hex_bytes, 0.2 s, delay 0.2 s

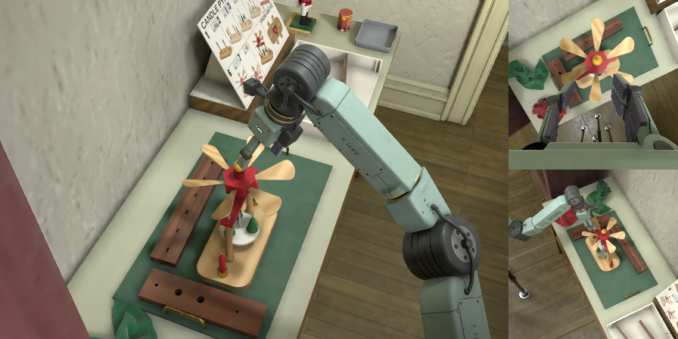R 28 748 711, -23 95 23, 74 2 67, 63. Base. Camera 1910, 2 75 66, 100 -3 0

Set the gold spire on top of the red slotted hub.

80080080080080080060D800800800
